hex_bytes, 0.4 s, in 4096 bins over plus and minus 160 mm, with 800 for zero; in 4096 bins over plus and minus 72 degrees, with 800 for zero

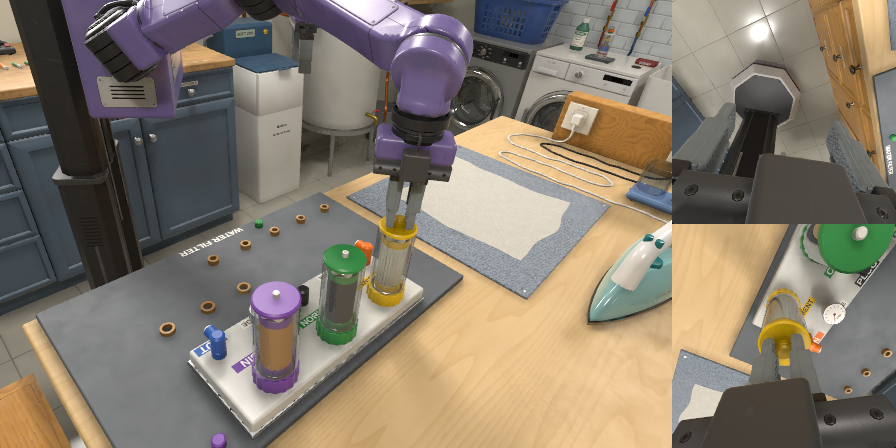R 116 318 497, 0 100 1, -100 0 9, 16. L -61 262 1052, 0 100 0, 22 0 -97, 94. Base. Camera 509, 5 56 83, 100 -8 0

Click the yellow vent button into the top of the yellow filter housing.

8007FC804800800800AC5800800800800800800000800800800
